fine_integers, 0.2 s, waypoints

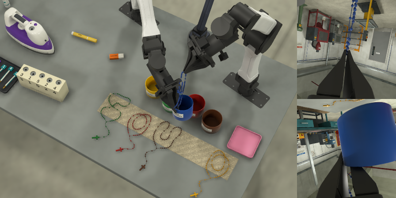R 396 196 1026, 29 89 -36, -96 28 -6, 8. L 380 222 1298, 79 -39 -46, 45 89 2, 4. Camera 1095 732 2630, -36 -35 -87, -66 75 -2
39571,19623,102600,-12406,15923,7830,782,38041,22200,129766,4875,20062,-2711,365

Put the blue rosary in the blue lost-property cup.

39570,19623,102599,-12395,15915,7827,571,36650,21399,130197,5192,19726,-3010,68
